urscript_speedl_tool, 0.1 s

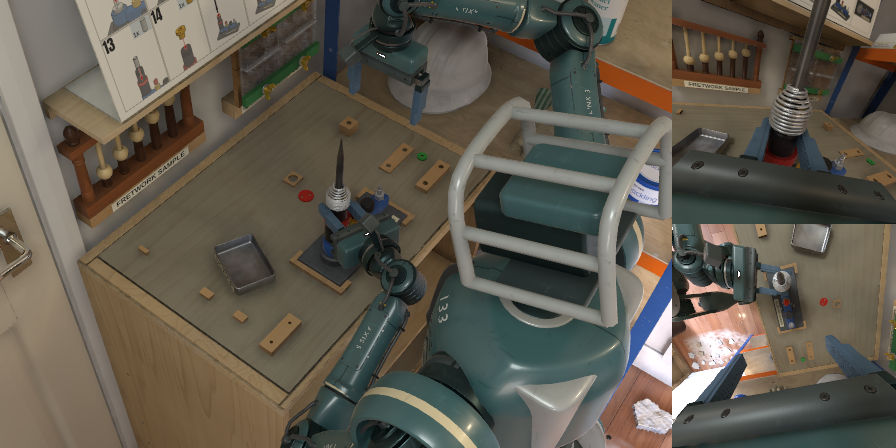R 113 876 1014, 1 100 0, -80 1 60, 110. L 39 1069 954, -52 9 85, 85 0 53, 35. Base. Camera 2101, 3 76 65, 100 -4 0

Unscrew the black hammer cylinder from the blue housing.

speedl(in_tool([0.000, 0.000, 0.000, 0.00, 0.00, 0.00]), a=5) # right
rq_move(0) # right
speedl(in_tool([0.001, -0.008, 0.004, 0.43, 0.01, -0.05]), a=5) # left
rq_move(149) # left
set_base([0.000, 0.000, 0.00])
